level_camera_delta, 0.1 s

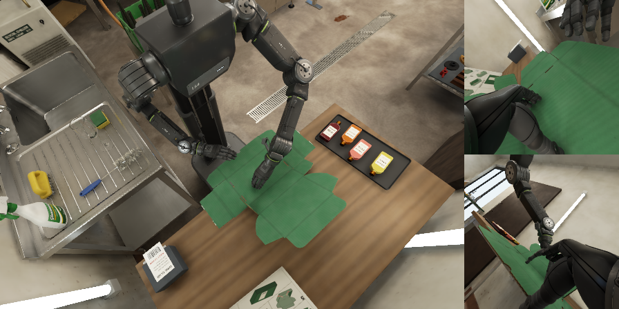R -108 909 424, 71 67 -21, 64 -74 -19, 81, tips 13 -10 103, 18 88 105, 4 90 105, -11 90 102, -23 88 85. L 36 933 324, 2 100 -4, 72 1 69, 81, tips 13 10 103, 18 -89 104, 3 -92 104, -11 -90 102, -24 -88 86. Base. Camera 945, -9 90 43, 99 10 0

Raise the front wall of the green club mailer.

R513506483t500500500i500501499m500500500l499500500 L501511504504500498489t500496501i500500500m503518503
